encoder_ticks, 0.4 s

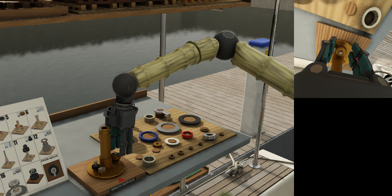R joints 113 15 69 87 -66 -73 -2, 780 109 92, 4 8 -100, -93 38 0, 47. Torso joints 550. Camera 210 1055 684, 42 -84 -34, -89 -45 1
3337,2222,2836,3042,1293,1221,2020,47,550

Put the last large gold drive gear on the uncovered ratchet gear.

3331,2324,2858,3123,1278,1246,1894,48,550
